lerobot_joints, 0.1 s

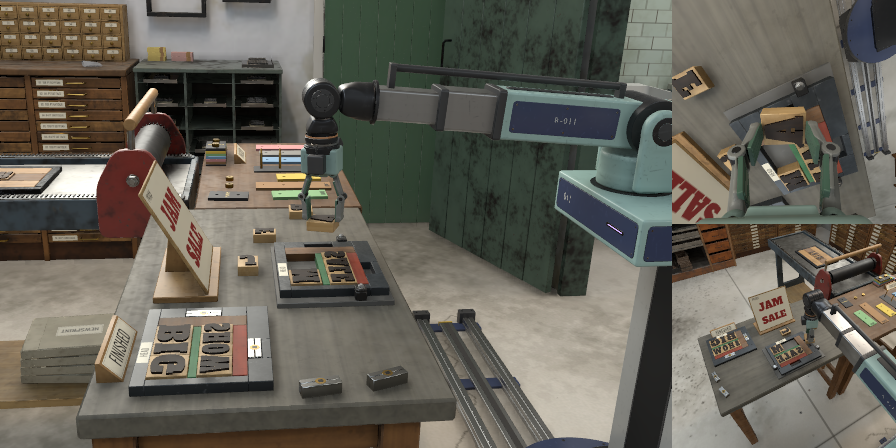R joints 2 94 90 98 1 -96 111, 688 -17 953, -4 1 -100, -92 39 4, 54. Torso joints 647. Camera 861 1327 1395, -14 -94 -32, -99 14 3
{"j1.pos": 1.7, "j2.pos": 93.8, "j3.pos": 89.6, "j4.pos": 98.0, "j5.pos": 0.5, "j6.pos": -95.9, "j7.pos": 111.3, "grip.pos": 56, "t1.pos": 647.4}

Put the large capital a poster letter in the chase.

{"j1.pos": -3.9, "j2.pos": 93.2, "j3.pos": 107.3, "j4.pos": 115.6, "j5.pos": 0.8, "j6.pos": -96.4, "j7.pos": 103.4, "grip.pos": 45, "t1.pos": 647.4}
